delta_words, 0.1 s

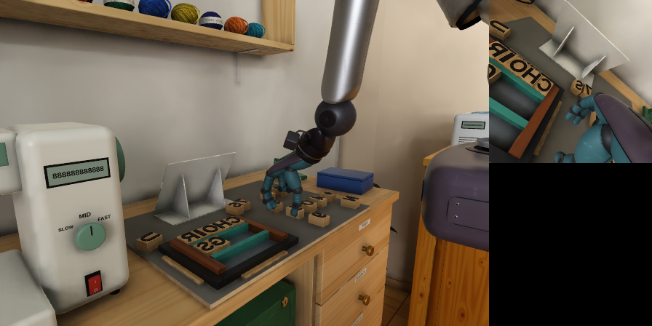R 83 237 647, 0 100 0, -70 0 71, 49, tips 15 15 124, 24 79 125, 6 79 126, -10 41 66, -21 39 59. Base. Camera 1062, 0 20 98, 100 1 0

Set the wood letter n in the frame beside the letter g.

R right 54 down 1 away 40 tipaway 0 open 1t500500500i500501500m500500500l500500500 B500500500
